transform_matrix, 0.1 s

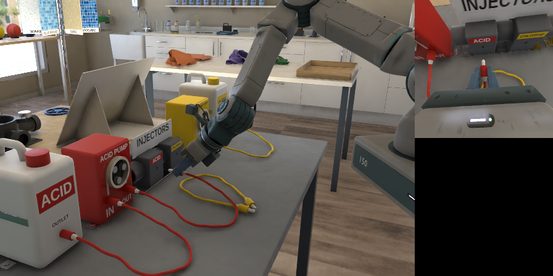R 598 -205 58, 57 -36 -74, -54 -84 0, 15. Base. Camera 662 727 472, -14 -93 -33, -99 14 0
matrix: 0.619 -0.544 0.566 0.598 -0.405 -0.839 -0.364 -0.205 0.673 -0.004 -0.740 0.058; gripper: 0.015
base: 0.000 0.000 0.000

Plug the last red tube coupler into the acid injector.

matrix: 0.623 -0.541 0.564 0.603 -0.403 -0.841 -0.361 -0.209 0.670 -0.002 -0.743 0.058; gripper: 0.000
